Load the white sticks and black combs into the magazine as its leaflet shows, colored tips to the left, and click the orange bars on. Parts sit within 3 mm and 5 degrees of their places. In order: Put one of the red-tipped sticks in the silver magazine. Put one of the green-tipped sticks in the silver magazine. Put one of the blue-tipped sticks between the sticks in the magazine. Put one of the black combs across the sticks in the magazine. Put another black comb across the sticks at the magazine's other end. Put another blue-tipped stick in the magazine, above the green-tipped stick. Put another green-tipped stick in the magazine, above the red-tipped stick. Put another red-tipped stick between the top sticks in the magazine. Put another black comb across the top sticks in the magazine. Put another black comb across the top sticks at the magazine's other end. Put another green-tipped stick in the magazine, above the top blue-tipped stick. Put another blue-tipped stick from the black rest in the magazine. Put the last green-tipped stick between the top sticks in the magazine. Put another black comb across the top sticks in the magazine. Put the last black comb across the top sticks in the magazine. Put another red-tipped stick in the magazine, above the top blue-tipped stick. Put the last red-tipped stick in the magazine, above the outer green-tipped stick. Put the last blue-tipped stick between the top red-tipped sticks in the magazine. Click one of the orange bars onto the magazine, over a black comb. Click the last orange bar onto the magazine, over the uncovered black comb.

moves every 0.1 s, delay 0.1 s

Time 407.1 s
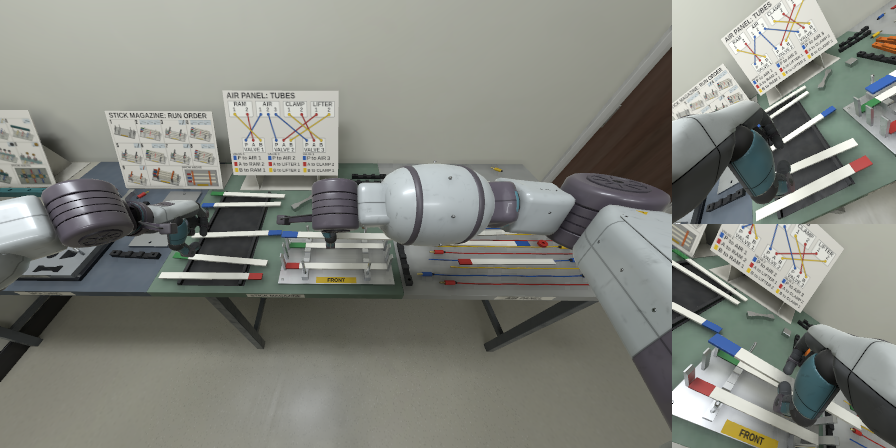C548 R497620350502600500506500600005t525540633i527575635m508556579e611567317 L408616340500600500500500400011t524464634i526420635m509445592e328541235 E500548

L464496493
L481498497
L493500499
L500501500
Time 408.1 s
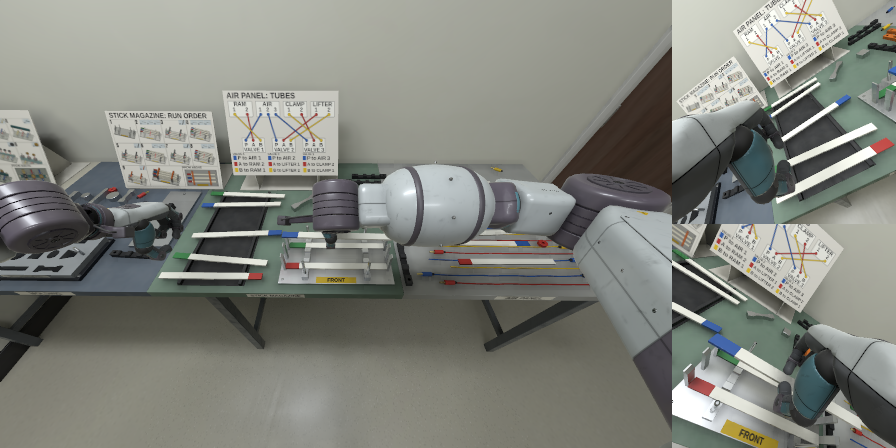C548 R497621350502600500506500600005t525540633i527575635m508556579e611567317 L396614338500600500500500400011t524464634i526420635m509445592e327539220 E500548

R501509501500498502500
R501511501500497503500
R502513502500496503500
R501514502500497503500t499506498i501493497
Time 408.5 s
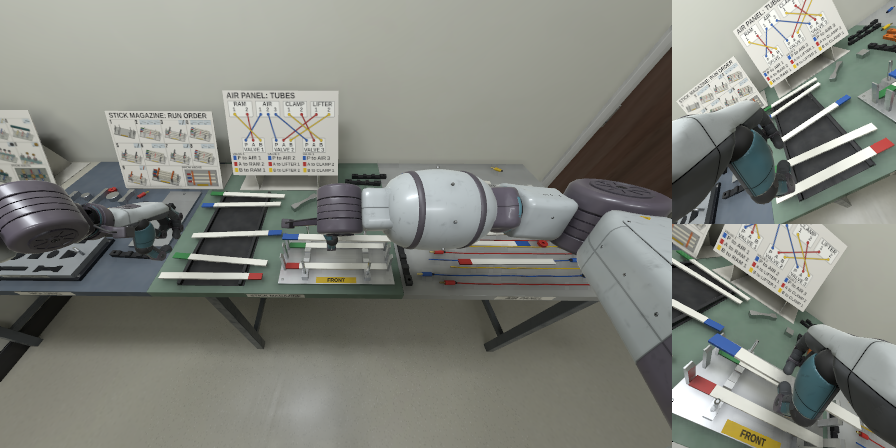C548 R497624350499600500503500600005t525540633i527575635m508556579e613569315 L396614338500600500500500400011t524464634i526420635m509445592e327539220 E500548

R501516501500498502500
R500517501500498502500e504506495
R500519501e503507496
R500522500e501509497
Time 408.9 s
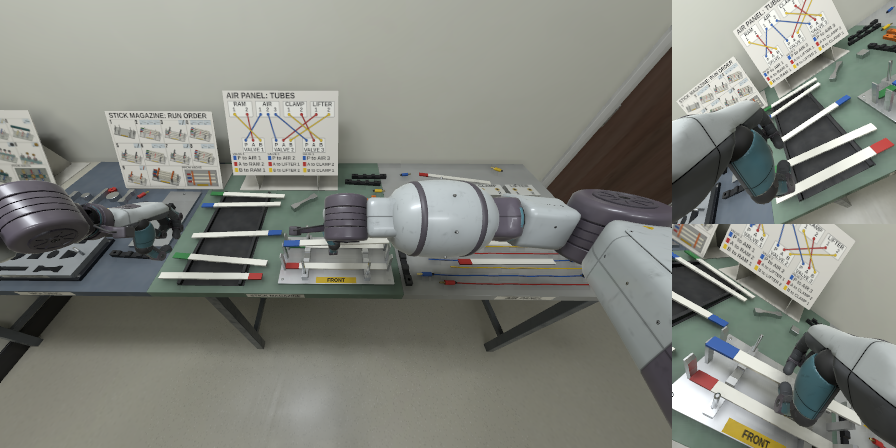C548 R498630351497600500499500600005t524540633i527575635m508556579e615572313 L396614338500600500500500400011t524464634i526420635m509445592e327539220 E500548

R500525499e499513496
R500526500e499513496
R500524500e498512496
R500522499e499511496
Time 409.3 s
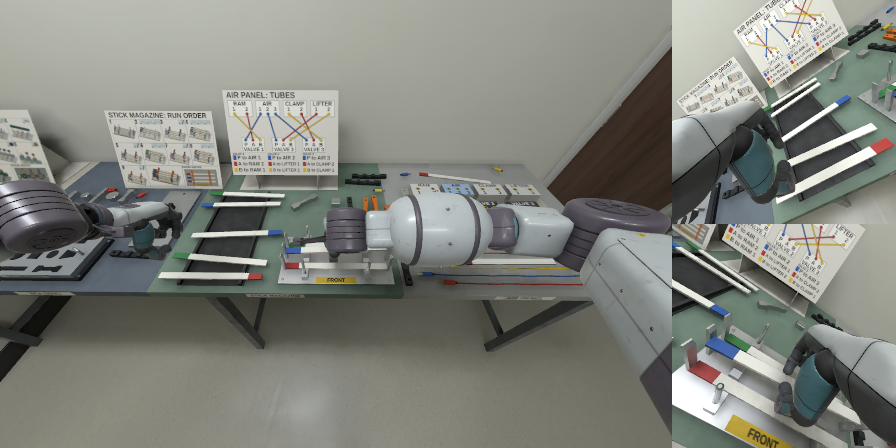C548 R497639351496600500499500600005t524540633i527575635m508556579e615576311 L396614338500600500500500400011t524464634i526420635m509445592e327539220 E500548

R500514500e499507497
R500510500
hold
hold
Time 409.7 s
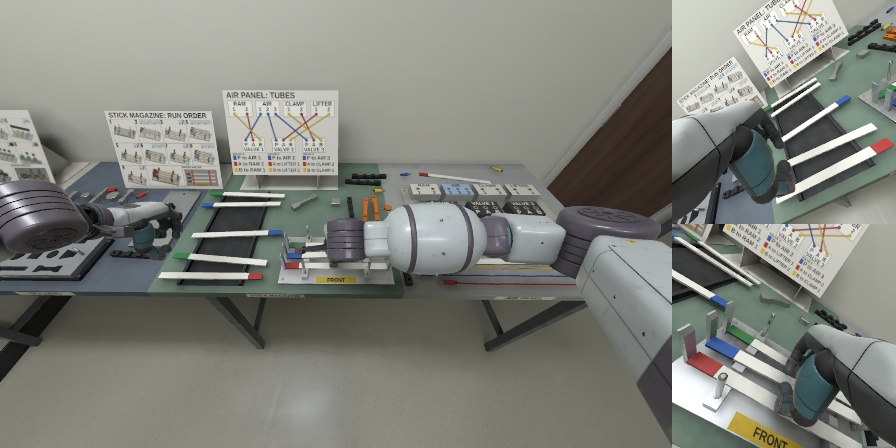C548 R497645351496600500499500600005t524540633i527575635m508556579e615579310 L396614338500600500500500400011t524464634i526420635m509445592e327539220 E500548

R501505500
hold
hold
hold
hold
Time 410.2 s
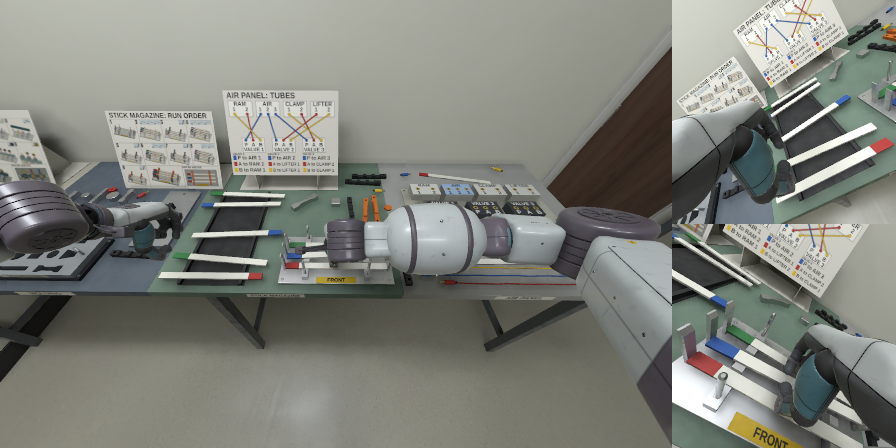C548 R497645351496600500499500600005t524540633i527575635m508556579e615579310 L396614338500600500500500400011t524464634i526420635m509445592e327539220 E500548

R500502499
R500500500500501500500
R501499500500502500500t502506499
R501497500500503500500
R500499500500504500500
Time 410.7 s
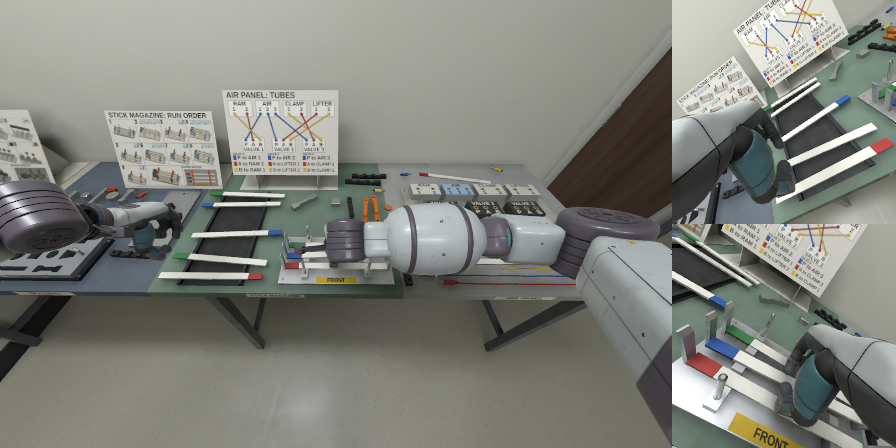C548 R497645351496600500500500600005t523540633i527575635m508556579e615579310 L396614338500600500500500400011t524464634i526420635m509445592e327539220 E500548

R499502500500504500500
R500505500
R501505501
hold
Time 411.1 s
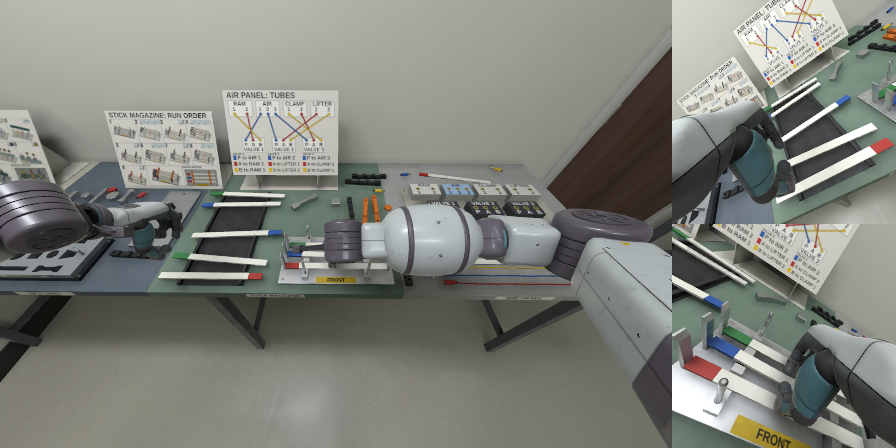C548 R498645351496600500505500600005t524540634i527574635m508556579e614581310 L396614338500600500500500400011t524464634i526420635m509445592e327539220 E500548

hold
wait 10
R500500501
R500496501
R500491501
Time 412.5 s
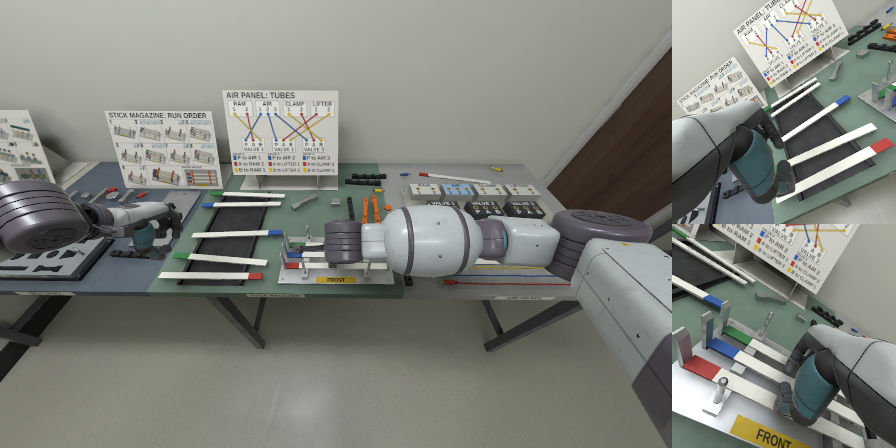C548 R498645351496600501505500600005t524540634i527574635m508556579e614581310 L396614338500600500500500400011t524464634i526420635m509445592e327539220 E500548

R501486500e501490503
R500484500
R500483500
R500484499
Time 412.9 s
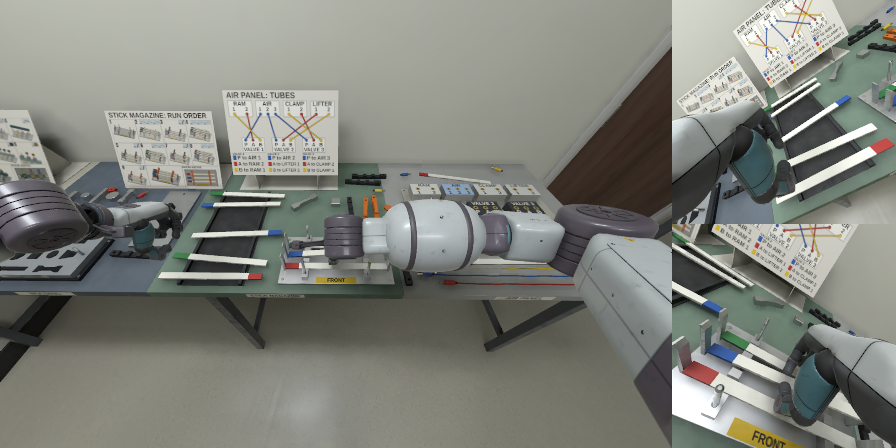C548 R498641351496600501505499600005t525540634i527574635m508556579e614578311 L396614338500600500500500400011t524464634i526420635m509445592e327539220 E500548

R500484500
R500484500
R500483500e500489504
R500483500
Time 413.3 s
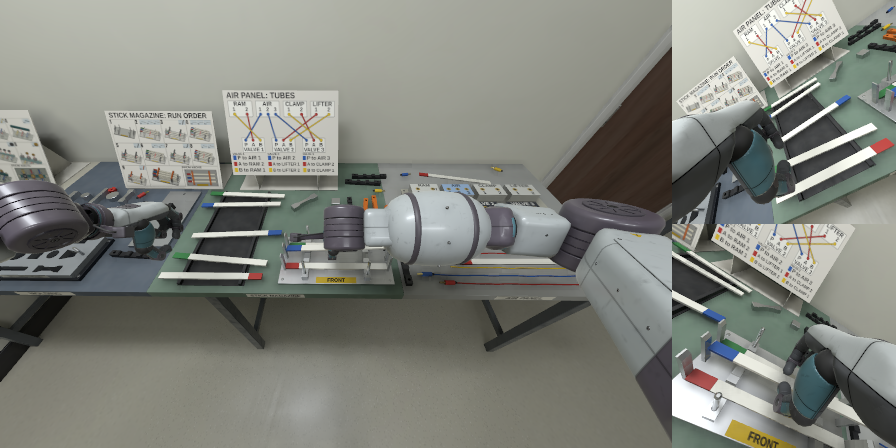C548 R498634351496600501505500600005t525540634i527574635m508556579e614576312 L396614338500600500500500400011t524464634i526420635m509445592e327539220 E500548

R500484500
R500484500
R500484501
R500484501
